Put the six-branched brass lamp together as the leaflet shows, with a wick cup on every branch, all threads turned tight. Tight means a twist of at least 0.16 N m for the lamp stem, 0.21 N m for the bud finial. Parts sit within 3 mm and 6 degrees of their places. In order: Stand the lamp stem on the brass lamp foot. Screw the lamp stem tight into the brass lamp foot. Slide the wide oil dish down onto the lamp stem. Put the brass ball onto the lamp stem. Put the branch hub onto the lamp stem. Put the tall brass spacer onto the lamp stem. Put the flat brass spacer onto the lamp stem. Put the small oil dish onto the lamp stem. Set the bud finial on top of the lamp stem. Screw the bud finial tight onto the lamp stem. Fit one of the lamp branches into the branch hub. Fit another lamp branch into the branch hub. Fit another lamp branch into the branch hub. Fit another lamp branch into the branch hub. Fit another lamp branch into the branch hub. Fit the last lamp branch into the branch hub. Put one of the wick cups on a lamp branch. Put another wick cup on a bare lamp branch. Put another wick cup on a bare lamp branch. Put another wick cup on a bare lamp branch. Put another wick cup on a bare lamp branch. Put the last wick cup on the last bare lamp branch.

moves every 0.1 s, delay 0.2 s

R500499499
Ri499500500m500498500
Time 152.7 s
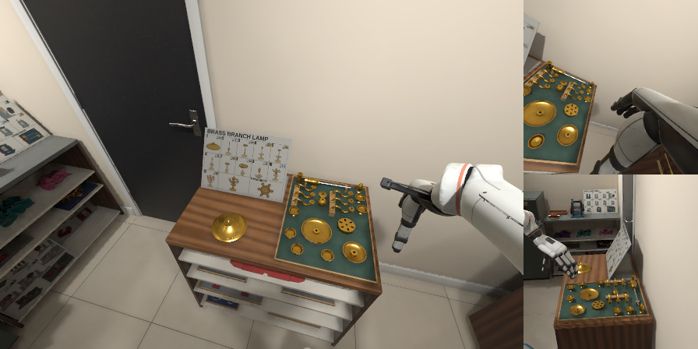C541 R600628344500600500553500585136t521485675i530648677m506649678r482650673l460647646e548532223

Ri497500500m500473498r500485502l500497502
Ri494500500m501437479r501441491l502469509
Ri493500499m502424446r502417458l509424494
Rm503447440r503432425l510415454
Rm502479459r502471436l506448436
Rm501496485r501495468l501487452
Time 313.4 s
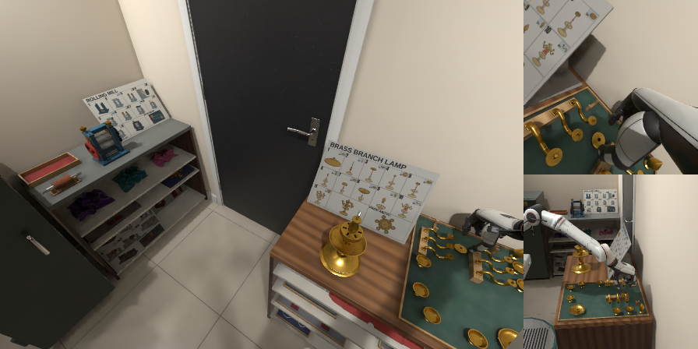C541 R693681366500600502527498596029t521531677i521601678m509562605r486557594l470555584e613575276

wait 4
R499504500
R499510499
R499514499
R499513499
R499511499
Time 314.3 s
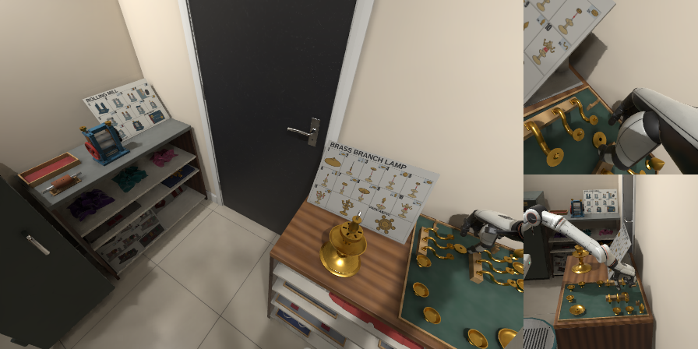C541 R693684366500600502527498596029t521531677i521601678m509562605r486557594l470555584e614575276

R499510499
R499509499
R500507499
R500505500
R499503500
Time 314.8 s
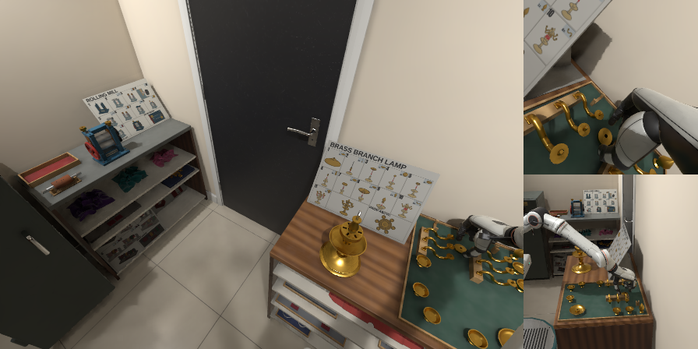C541 R693691366500600502527498596029t521531677i521601678m509562605r486557594l470555584e615579277

hold
R499500499
hold
hold
Rt501504500i500498500
Rt501506500i500496500
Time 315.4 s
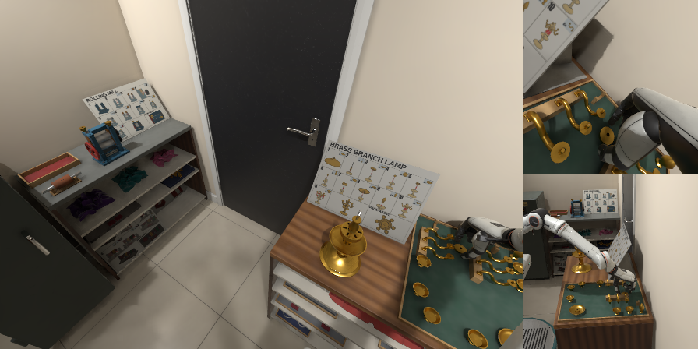C541 R693693366500600503527497596029t521531677i521601678m509562605r486557594l470555584e616580277

hold
Rt500504500i500496500
Rt500504500i500496500
Rt500499500i500496500
Ri500496500
Ri500496500
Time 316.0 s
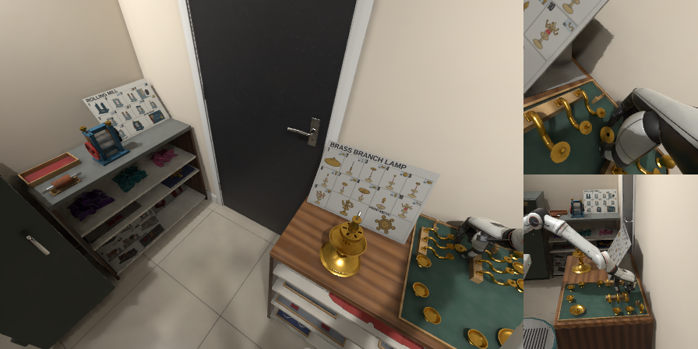C541 R693693366500600503527498596020t522538677i522597678m509562605r486557594l470555584e616580277

Rt500504499i500498499r500500499
Rt500509499i500495499m500500497r500501497l500501498
Rt501511498i501492498m500499495r500500496l501500496
Rm500500495r500500496l501501496
Rt501510498i501491498m500500495r500500496l501501496
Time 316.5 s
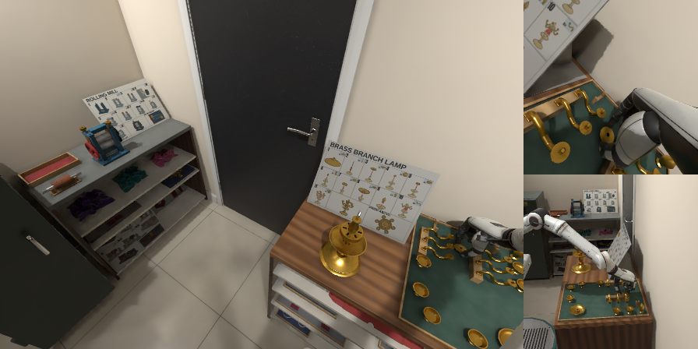C541 R693693366500600503527498596018t521538676i522593678m509562605r486557593l470556584e616580277

R500499502m500500496r500500496l501501497
R501499504m500500496r500501496l500501497
R501500506t500506499i500497499m500500496r500501496l500501497
R501501507
R501501507m500501498r499502498l500500499
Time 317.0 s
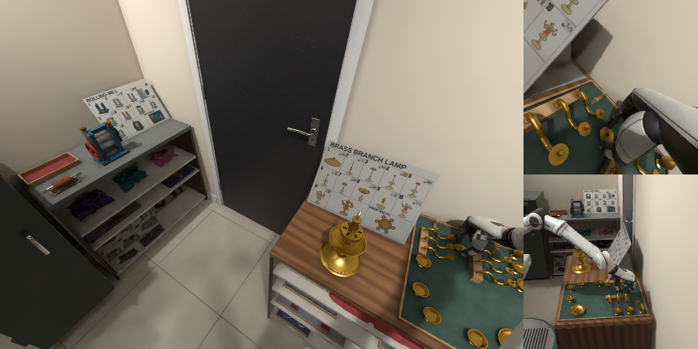C541 R694692366500600503527498596015t522540676i522590677m509562597r486557586l470557578e616580278

R501501507
R501501505t501505499m500500501r499501501l500500501
R500501504t501504499r500500501
Rt500501500i500499500m500500501
R499500501t500499500i500501500m500500499r500500499l500500499
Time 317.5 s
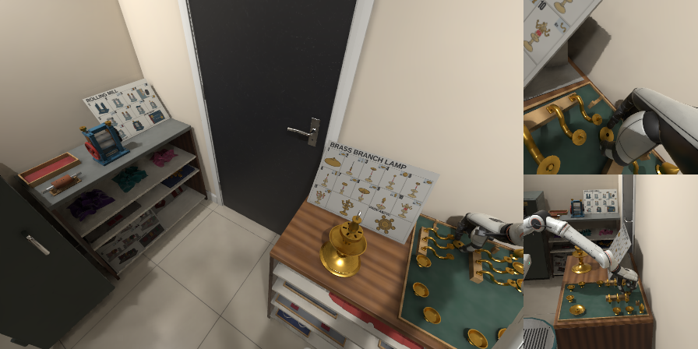C541 R695692370500600502527498596015t521540676i522590677m509563594r486559583l469558576e616583280

R499499500t500499500i500502500
R499498500t500498500i500503500
R499493500t500498500i500503500
R499489500t500493500i500506500m500500502r500499502l501499501
R499491500i499506501m500500503r500500504l501500502
R499497499i499505501m499500508r500500505l500500502
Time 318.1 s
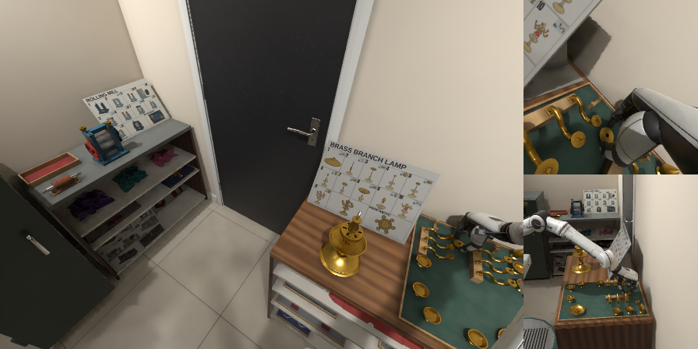C541 R695691370500600502527498596019t521538676i522593677m509562593r486559583l469558575e616583280

Ri499503501m499500508r500500505l500499502
Ri500502500m500500507l500499502
R500497499r500500503l500500502
R500492500m500500503r500500503l501500502
R499485500l501500502
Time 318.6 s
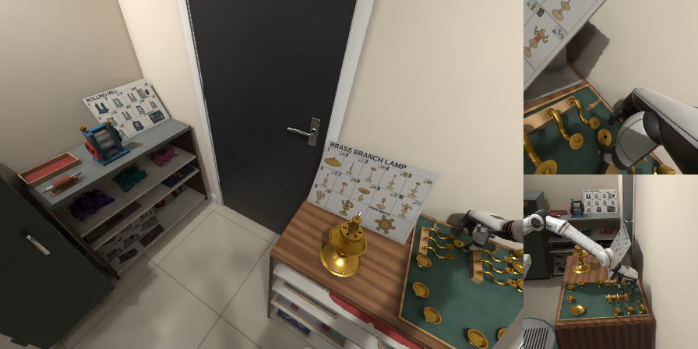C541 R695689370500600502527498596029t521532676i521601678m509562603r486558590l469557579e616582279

R499481500r500499502l501500502
R499482499l500500502
R499490499r500499501l500500502
R499496499
Rl501499501
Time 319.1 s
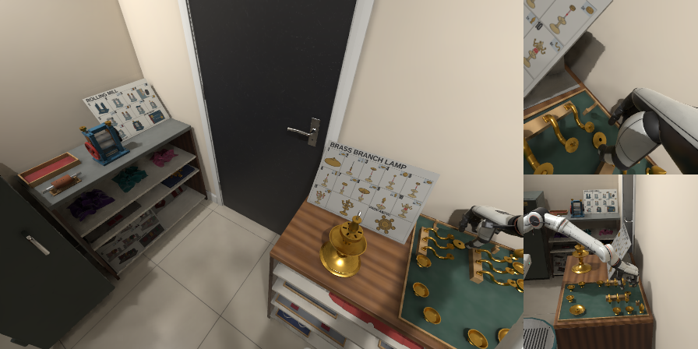C541 R695682371500600503527497596029t521531676i522602678m509561605r486558593l469557582e614579278

Rl501499501
hold
Rt500495501i499507501
Rt500481503i499521503
Rt500468502i499536501
Rt501465499i501535497l500500501
Rt501473496i501523495
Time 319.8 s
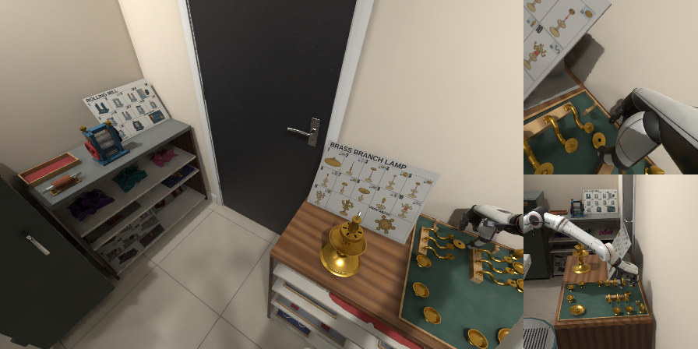C541 R695682370500600502527498596041t521524678i521611680m509562606r486557594l470556584e614578278

hold
Rt500493498
hold
Rt500502501i500497501
R500500500t500508501i500491501
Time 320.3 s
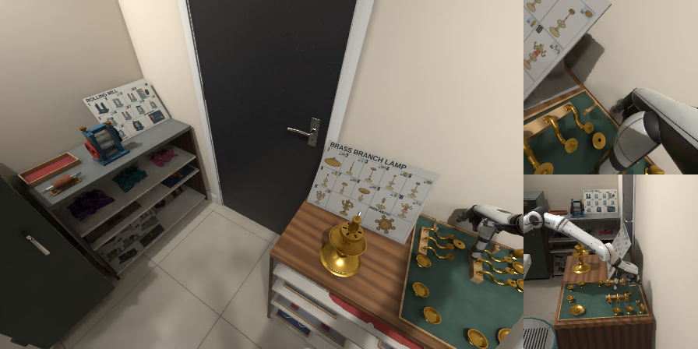C541 R695682370500600502527498596098t521485675i521646677m509562606r486557594l470556585e614578278

Rt500512501i500488500
R500500499500501500500t500513501i500489500
R500500499i500490500
R500501499500501499500i500487500
Rt500503498i500489500
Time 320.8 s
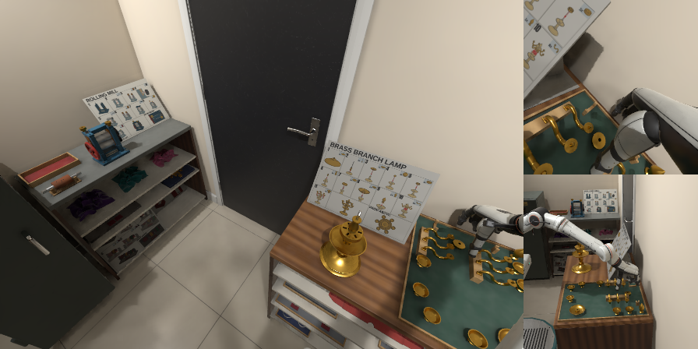C541 R695682371500600502528498596076t522499679i521631678m509562606r486557594l470556585e614579278

R499500499501501500500t500508499i500489500
R499500499t500510500i500488492
R500501499500501500500t500512500i500488488
Rt500512500i501491484
R500501500t500510497i501497491
